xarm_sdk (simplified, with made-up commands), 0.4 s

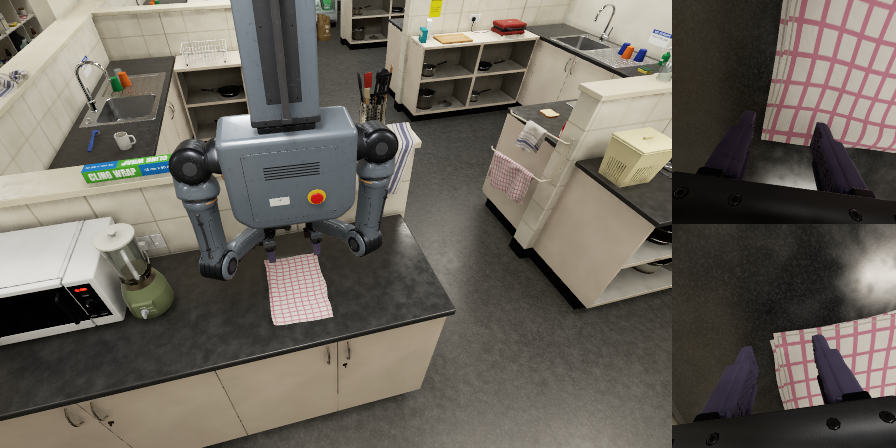R 297 -87 957, -3 0 -100, -100 -5 3, 54. L 288 109 958, -3 0 -100, -100 -5 3, 55. Base. Camera -816 34 2139, 72 -14 -68, -19 -98 0
right.set_servo_cartesian([297.1, -87.0, 957.2, 178.1, -0.2, -87.2])
right.set_gripper_position(488)
left.set_servo_cartesian([288.3, 109.0, 957.5, 178.3, -0.1, -87.2])
left.set_gripper_position(496)
base.move(0.0, 0.0, 0.0)

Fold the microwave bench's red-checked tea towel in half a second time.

right.set_servo_cartesian([291.2, -66.4, 923.5, 177.6, 0.0, -87.7])
left.set_servo_cartesian([284.7, 123.4, 923.3, 177.7, 0.2, -87.6])
